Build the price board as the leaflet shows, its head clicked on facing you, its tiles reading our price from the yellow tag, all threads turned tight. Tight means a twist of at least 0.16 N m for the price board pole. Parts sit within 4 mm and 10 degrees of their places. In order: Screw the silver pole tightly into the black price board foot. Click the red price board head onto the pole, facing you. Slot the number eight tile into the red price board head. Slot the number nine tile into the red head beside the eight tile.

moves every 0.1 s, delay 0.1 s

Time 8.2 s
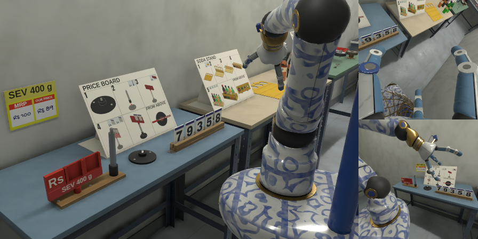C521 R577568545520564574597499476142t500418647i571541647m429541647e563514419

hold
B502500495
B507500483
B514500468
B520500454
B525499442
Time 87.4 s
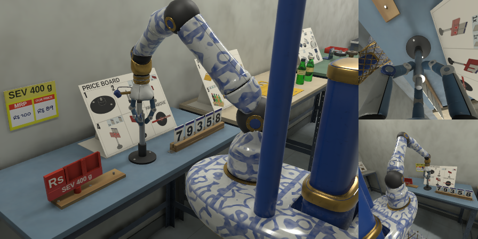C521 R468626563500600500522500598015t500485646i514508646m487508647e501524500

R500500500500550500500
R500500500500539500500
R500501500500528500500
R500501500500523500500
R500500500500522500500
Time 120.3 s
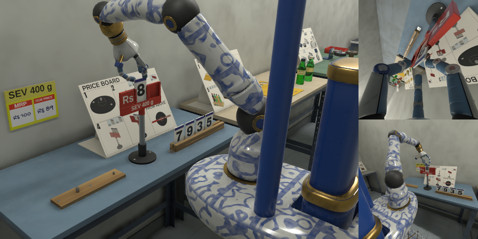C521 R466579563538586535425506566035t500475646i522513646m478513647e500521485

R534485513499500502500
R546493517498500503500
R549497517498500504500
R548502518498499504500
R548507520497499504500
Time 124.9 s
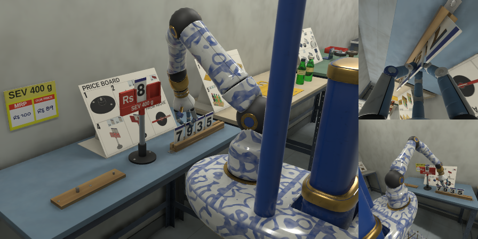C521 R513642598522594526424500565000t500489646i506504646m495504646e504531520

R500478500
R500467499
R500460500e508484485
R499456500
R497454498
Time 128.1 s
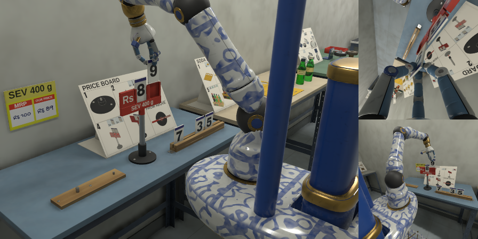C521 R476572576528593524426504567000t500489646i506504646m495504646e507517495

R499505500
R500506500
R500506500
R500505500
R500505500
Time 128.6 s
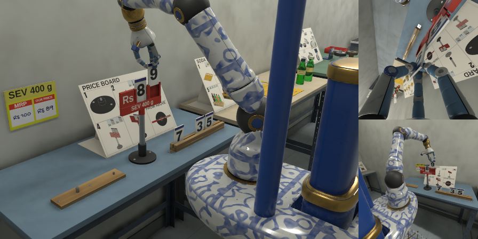C521 R476575576528593525426504568000t500489646i506504646m495504646e507517495

R500505500
R500506500
R500506500
R500505500
R501505500
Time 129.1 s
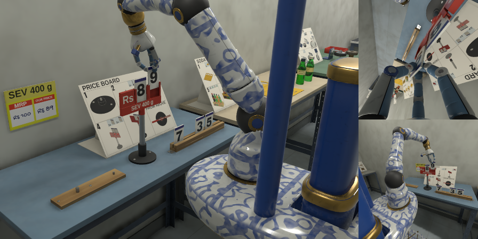C521 R476579576528593525426504567000t500489646i506504646m495504646e507517494

R501505500
R500505500
R500506500
R500506500
R500505500
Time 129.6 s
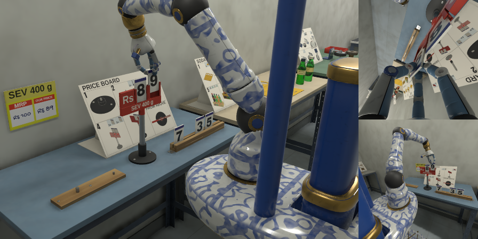C521 R476582576528593525426504567000t500489646i506504646m495504646e506518494

R500505500e496502498
R500506500
R500505500
R500505500
R500505500
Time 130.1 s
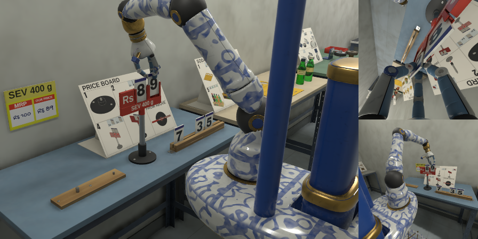C521 R476585576528593525426504567000t500489646i506504646m495504646e505518494

R500505500
R501504500
hold
hold
Rt500512494i486492491m514491491
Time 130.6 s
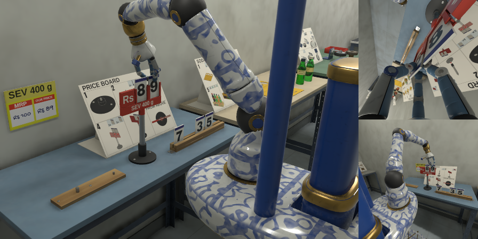C521 R476587576528593525426504567001t500488647i506504646m494504646e505519494

Rt500505497i494496496m506496496
Rt500499500i501500500m500501500
Rt500499500m499500500
Rt500499500i501501500m499501500
Rt500498500i501501500m498501500
Rt500497500i503502500m497502500
Rt500490500i510505500m490505500
Rt500486500i514508500m485508500
Rt500483499i517509500m482509500
Rt500483499i517510500m482510500
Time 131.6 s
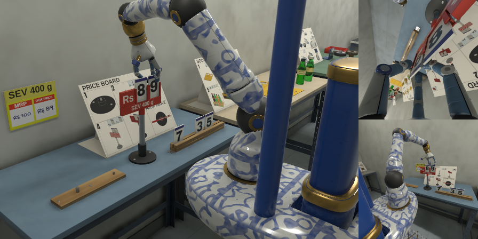C521 R476587576528593525426504567029t500474647i518510646m482511646e505519494

Rt500490500
hold
Ri503502500
hold
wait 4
R500493500
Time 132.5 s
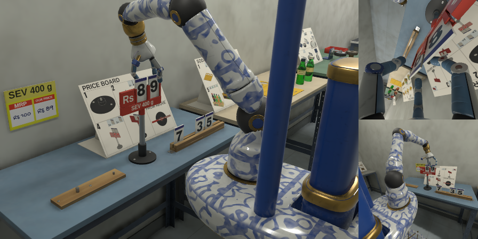C521 R476587576528593525426504567060t500462647i532519646m467519646e505519494

R499483501
R500473501500500501500
R502465501501500503500
R511464502502498507500
R524468504504496511500
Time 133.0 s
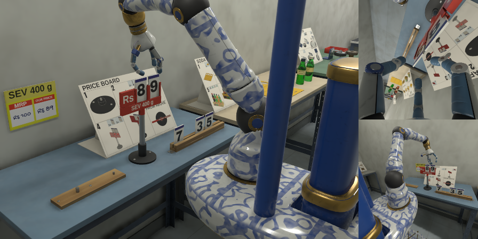C521 R476576576526593526426502567060t500462647i532519646m467519646e508517494

R533475505505495513500
R536482505505495513500
R533488505504495512500
R530491505503496510500
R524492504502498507500
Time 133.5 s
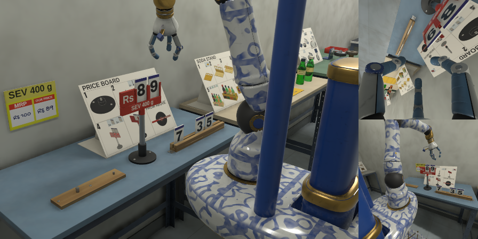C521 R491564579502594535422479560060t500462647i532519646m467519646e534504488

R517495502501499504500
R509497501
hold
R500500500500500500500
hold
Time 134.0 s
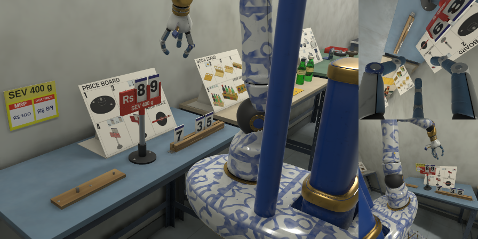C521 R499562580494593537423472557060t500462647i532519646m467519646e545502487

hold
hold
hold
hold
hold
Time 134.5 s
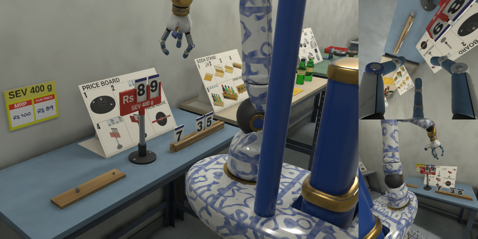C521 R499562580494593537423472557060t500462647i532519646m467519646e545502487

hold
hold
hold
hold
hold
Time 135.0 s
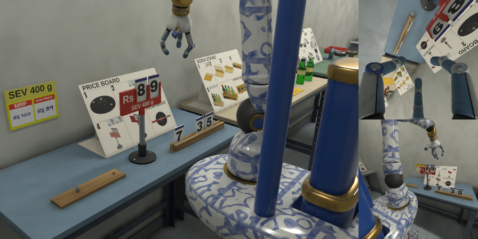C521 R499562580494593537423472557060t500462647i532519646m467519646e545502487

done
